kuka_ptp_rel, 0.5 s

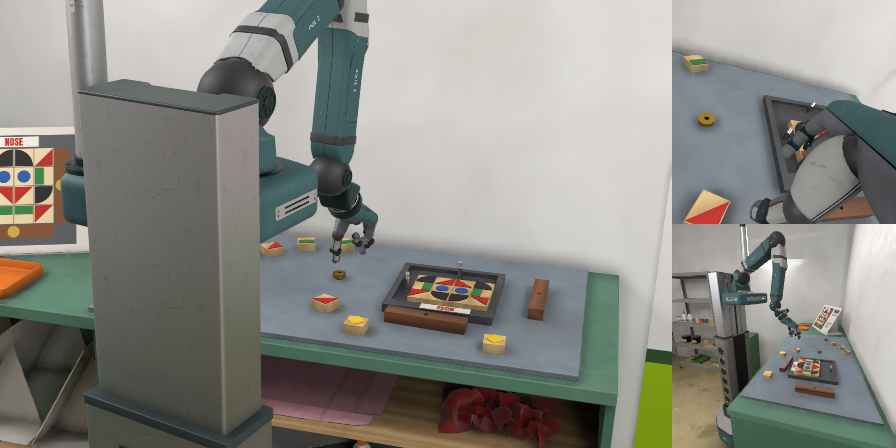R joints 0 54 136 -49 25, 466 28 141, 9 25 -96, 94 -33 0, 34, tips 15 13 125, 15 81 125, 6 43 74. Torso joints 859. Base. Camera -1081 -833 821, 82 47 -33, 51 -86 2

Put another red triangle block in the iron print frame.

PTP_REL {A1 -0.02, A2 0.15, A3 -0.08, A4 -0.07, A5 0.01}
GRIP(34.4)
SET_torso({t1 -28.3})
